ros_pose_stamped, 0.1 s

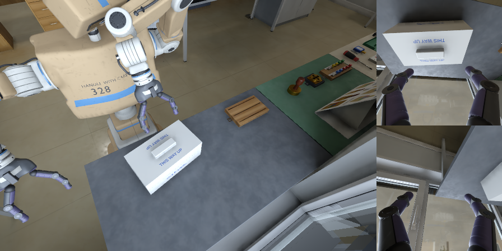R 436 -329 174, 55 15 -82, -26 97 0, 108, tips 0 -63 146, 0 62 147. L 380 77 232, 41 8 -91, -19 98 0, 109, tips 0 63 146, 0 -62 146. Base. Camera 750 -44 741, -49 31 -82, 51 86 2
right_pose: {position: {x: 0.4363, y: -0.3290, z: 0.1739}, orientation: {x: -0.124, y: 0.945, z: 0.041, w: 0.299}}
right_gripper: {position: 0.1082}
right_thumb: {thumb_x: 0.0000, thumb_y: -0.0630, thumb_z: 0.1459}
right_index: {index_x: 0.0000, index_y: 0.0618, index_z: 0.1471}
left_pose: {position: {x: 0.3799, y: 0.0771, z: 0.2319}, orientation: {x: -0.091, y: 0.972, z: 0.022, w: 0.215}}
left_gripper: {position: 0.1087}
left_thumb: {thumb_x: 0.0000, thumb_y: 0.0630, thumb_z: 0.1462}
left_index: {index_x: 0.0000, index_y: -0.0623, index_z: 0.1463}
base: {forward: 0.0000, left: 0.0000, turn_left: 0.000}

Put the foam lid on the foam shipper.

right_pose: {position: {x: 0.4365, y: -0.3291, z: 0.1737}, orientation: {x: -0.124, y: 0.945, z: 0.041, w: 0.298}}
right_gripper: {position: 0.1085}
right_thumb: {thumb_x: 0.0000, thumb_y: -0.0629, thumb_z: 0.1459}
right_index: {index_x: 0.0000, index_y: 0.0629, index_z: 0.1470}
left_pose: {position: {x: 0.3799, y: 0.0787, z: 0.2308}, orientation: {x: -0.091, y: 0.972, z: 0.022, w: 0.215}}
left_gripper: {position: 0.1094}
left_thumb: {thumb_x: 0.0000, thumb_y: 0.0632, thumb_z: 0.1462}
left_index: {index_x: 0.0000, index_y: -0.0626, index_z: 0.1462}
base: {forward: 0.0001, left: 0.0000, turn_left: 0.000}
